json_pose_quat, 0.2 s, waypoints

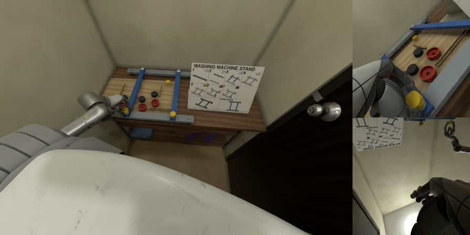R 79 -290 192, 44 -35 82, 51 85 9, 104, tips 9 -10 133, 25 112 135, 7 113 135, -11 113 131. L 408 493 86, 3 0 -100, -100 0 -3, 28, tips 15 -28 134, 26 -73 136, 7 -72 135, -11 -47 60. Base. Camera 113 27 719, 49 20 -85, 38 -93 0
{"right": {"position": [0.079, -0.290, 0.192], "rotation": [0.923, 0.119, 0.272, -0.244], "gripper": 0.104, "thumb": [0.009, -0.010, 0.133], "index": [0.025, 0.112, 0.135], "middle": [0.007, 0.113, 0.135], "ring": [-0.011, 0.113, 0.131]}, "left": {"position": [0.408, 0.493, 0.086], "rotation": [0.013, -0.706, 0.708, -0.010], "gripper": 0.028, "thumb": [0.015, -0.028, 0.134], "index": [0.026, -0.073, 0.136], "middle": [0.007, -0.072, 0.135], "ring": [-0.011, -0.047, 0.060]}, "base": [0.000, 0.000, 0.000]}

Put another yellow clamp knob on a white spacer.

{"left": {"position": [0.408, 0.493, 0.084], "rotation": [0.003, -0.714, 0.700, -0.016], "gripper": 0.029, "thumb": [0.015, -0.027, 0.134], "index": [0.026, -0.074, 0.136], "middle": [0.007, -0.073, 0.135]}}
